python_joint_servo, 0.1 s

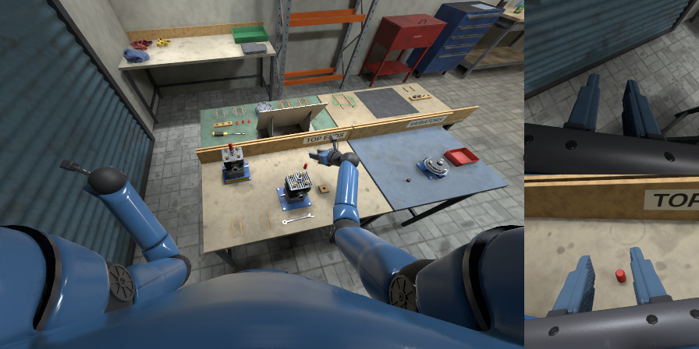R joints 17 24 71 40 -59 126, 715 -283 174, 71 36 -61, 45 -89 -1, 42. L joints 36 8 130 -21 -89 -162, 425 566 354, 35 70 -62, 89 -45 0, 28. Torso joints 820. Base. Head 0 56. Camera 101 0 884, 56 0 -83, 0 -100 0
right.servo_j([0.303, 0.416, 1.245, 0.706, -1.037, 2.200])
right.gripper.move(0.042)
left.servo_j([0.629, 0.146, 2.262, -0.367, -1.561, -2.835])
left.gripper.move(0.028)
torso.move(0.820)
base.move(0.000, 0.000, 0.000)
head.move(0.000, 0.977)

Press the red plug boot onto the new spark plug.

right.servo_j([0.303, 0.414, 1.252, 0.705, -1.040, 2.202])
left.servo_j([0.630, 0.147, 2.265, -0.366, -1.564, -2.837])
torso.move(0.795)
head.move(-0.001, 0.976)
